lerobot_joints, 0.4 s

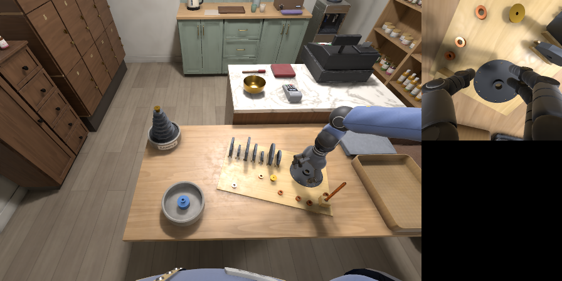R joints 82 63 -115 105 -60 -12 112, 623 -465 892, 0 0 -100, 95 31 0, 68, tips 0 -46 176, 15 44 178, -15 45 178. Torso joints 918. Base. Head 0 50. Camera 133 -9 1729, 64 0 -77, 0 -100 -1
{"j1.pos": 82.1, "j2.pos": 62.6, "j3.pos": -114.7, "j4.pos": 105.3, "j5.pos": -60.0, "j6.pos": -11.7, "j7.pos": 112.5, "grip.pos": 44, "thumb_x.pos": 0.0, "thumb_y.pos": -45.8, "thumb_z.pos": 176.5, "index_x.pos": 15.2, "index_y.pos": 44.1, "index_z.pos": 178.0, "middle_x.pos": -15.2, "middle_y.pos": 44.7, "middle_z.pos": 178.3, "t1.pos": 918.0, "forward.pos": 0.0, "left.pos": 0.0, "turn_left.pos": 0.0, "pan.pos": 0.1, "tilt.pos": 49.9}

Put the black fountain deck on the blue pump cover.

{"j1.pos": 81.6, "j2.pos": 62.2, "j3.pos": -114.7, "j4.pos": 96.3, "j5.pos": -58.4, "j6.pos": -7.8, "j7.pos": 111.3, "grip.pos": 45, "thumb_x.pos": 0.0, "thumb_y.pos": -46.4, "thumb_z.pos": 176.5, "index_x.pos": 15.2, "index_y.pos": 44.5, "index_z.pos": 178.0, "middle_x.pos": -15.2, "middle_y.pos": 45.2, "middle_z.pos": 178.4, "t1.pos": 918.1, "forward.pos": 0.0, "left.pos": 0.0, "turn_left.pos": 0.0, "pan.pos": 0.1, "tilt.pos": 49.9}
